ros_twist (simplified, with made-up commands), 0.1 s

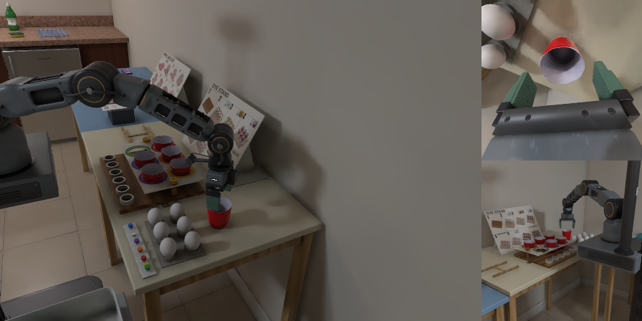R 597 -298 106, 1 0 -100, 71 71 0, 94. Base. Camera 220 -1051 705, 44 75 -49, 88 -48 6

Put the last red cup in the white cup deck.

twist: {linear: {x: 0.001, y: 0.002, z: -0.100}, angular: {x: 0.00, y: 0.00, z: 0.00}}
gripper: {position: 0.094}
cmd_vel: {linear: {x: 0.000, y: 0.000}, angular: {z: 0.00}}
